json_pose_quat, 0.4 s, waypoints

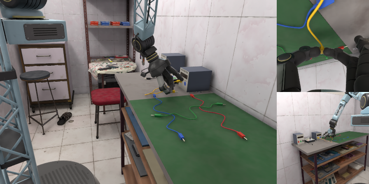R 586 -337 901, 34 -44 -83, 88 47 11, 5, tips 0 -18 158, 30 91 178, 0 11 160, -30 113 166. Camera -100 -922 1242, 58 72 -37, 78 -62 2
{"arm": {"position": [0.586, -0.337, 0.901], "rotation": [0.271, 0.506, 0.813, -0.100], "gripper": 0.005, "thumb": [0.000, -0.018, 0.158], "index": [0.030, 0.091, 0.178], "middle": [0.000, 0.011, 0.160], "ring": [-0.030, 0.113, 0.166]}}

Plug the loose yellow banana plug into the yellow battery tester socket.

{"arm": {"position": [0.585, -0.302, 0.953], "rotation": [0.183, 0.633, 0.747, -0.091], "gripper": 0.000, "thumb": [0.000, -0.011, 0.154], "index": [0.030, 0.090, 0.178], "middle": [0.000, 0.000, 0.154]}}
